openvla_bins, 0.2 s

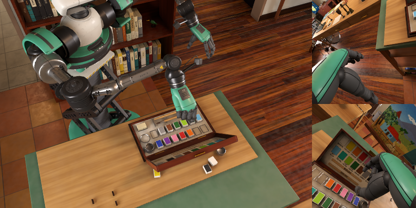R 114 42 1062, -1 61 80, 47 70 -53, 26, tips 15 18 124, 15 75 125, 6 43 74, -10 40 66, -21 39 59. L 211 -259 1376, 1 61 79, -82 -45 36, 96, tips 15 12 123, 21 -106 124, 4 -106 125, -13 -107 122, -28 -104 102. Base. Camera 1075, 0 -61 -79

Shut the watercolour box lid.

140 157 106 127 122 118 70 128 128 128 128 128 128 128 128 128 128 128 128 128 128 128 128 128 128 128 128 128 255 128 128 128 128 128 128 128 128 128 128 128 128 128 128 128 128 128 128
